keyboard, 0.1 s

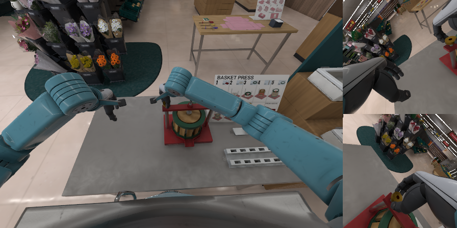R -25 437 397, 0 100 0, -31 0 95, 26, tips 15 25 124, 24 66 125, 6 67 125. L -219 380 296, 0 100 0, 27 0 -96, 42, tips 15 -18 124, 24 -75 125, 6 -76 125. Base. Head -3 53. Camera 696, 0 80 60, 100 0 0

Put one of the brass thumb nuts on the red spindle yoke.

R> f2 x15
